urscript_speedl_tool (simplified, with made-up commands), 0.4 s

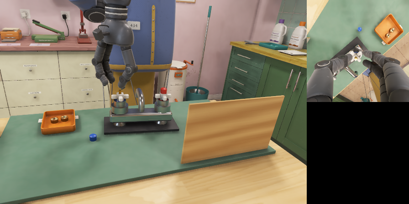R -103 226 649, -3 100 2, -85 -3 52, 30, tips 0 -27 177, 15 26 178, -15 26 178. Base. Camera 410, 3 41 91, 100 -6 0

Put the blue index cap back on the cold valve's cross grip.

speedl(in_tool([0.146, 0.003, 0.147, 0.00, 0.01, 0.04]), a=5)
rq_move(217)
set_thumb([0.000, 0.012, -0.003])
set_index([0.000, -0.005, -0.001])
set_middle([0.000, -0.005, -0.001])
set_base([0.000, 0.000, 0.000])
